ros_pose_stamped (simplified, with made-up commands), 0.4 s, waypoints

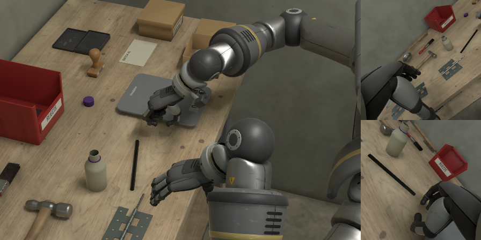R 631 -108 46, 0 0 -100, 96 28 0, 10, tips 14 23 91, 15 56 91, 5 37 63, -8 34 56, -18 33 50. L 462 259 228, 0 0 -100, -100 0 0, 81, tips 13 10 103, 18 -89 104, 3 -90 105, -11 -90 102, -24 -88 86. Camera 281 934 1007, 21 -73 -65, -95 -30 3
right_pose: {position: {x: 0.6310, y: -0.1082, z: 0.0465}, orientation: {x: -0.598, y: -0.801, z: 0.001, w: 0.002}}
right_gripper: {position: 0.0105}
right_thumb: {thumb_x: 0.0142, thumb_y: 0.0231, thumb_z: 0.0905}
right_index: {index_x: 0.0148, index_y: 0.0557, index_z: 0.0912}
right_middle: {middle_x: 0.0052, middle_y: 0.0368, middle_z: 0.0626}
right_ring: {ring_x: -0.0085, ring_y: 0.0338, ring_z: 0.0555}
right_little: {little_x: -0.0183, little_y: 0.0332, little_z: 0.0500}
left_pose: {position: {x: 0.4615, y: 0.2589, z: 0.2281}, orientation: {x: 0.707, y: -0.707, z: 0.000, w: 0.000}}
left_gripper: {position: 0.0806}
left_thumb: {thumb_x: 0.0126, thumb_y: 0.0103, thumb_z: 0.1033}
left_index: {index_x: 0.0178, index_y: -0.0890, index_z: 0.1043}
left_middle: {middle_x: 0.0034, middle_y: -0.0895, middle_z: 0.1053}
left_ring: {ring_x: -0.0106, ring_y: -0.0901, ring_z: 0.1021}
left_little: {little_x: -0.0236, little_y: -0.0879, little_z: 0.0857}

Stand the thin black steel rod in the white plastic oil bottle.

right_pose: {position: {x: 0.6713, y: -0.0804, z: 0.0276}, orientation: {x: -0.598, y: -0.801, z: 0.001, w: 0.002}}
right_gripper: {position: 0.0106}
right_thumb: {thumb_x: 0.0143, thumb_y: 0.0230, thumb_z: 0.0905}
right_index: {index_x: 0.0148, index_y: 0.0558, index_z: 0.0912}
right_middle: {middle_x: 0.0051, middle_y: 0.0368, middle_z: 0.0627}
right_ring: {ring_x: -0.0085, ring_y: 0.0336, ring_z: 0.0560}
right_little: {little_x: -0.0179, little_y: 0.0334, little_z: 0.0501}
left_pose: {position: {x: 0.4614, y: 0.2590, z: 0.2282}, orientation: {x: 0.707, y: -0.707, z: 0.000, w: 0.000}}
